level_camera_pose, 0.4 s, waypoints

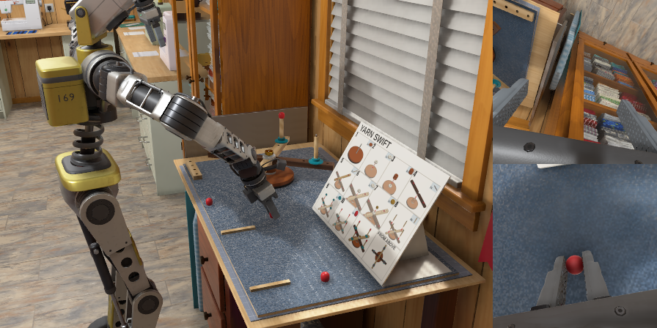R 59 732 1381, 39 90 18, 41 0 -91, 20. L -335 341 2002, 23 97 11, -43 0 90, 110. Base. Camera 778, -1 39 92, 100 2 0
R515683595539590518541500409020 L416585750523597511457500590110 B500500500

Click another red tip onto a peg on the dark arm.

R530662624539590518542500409000
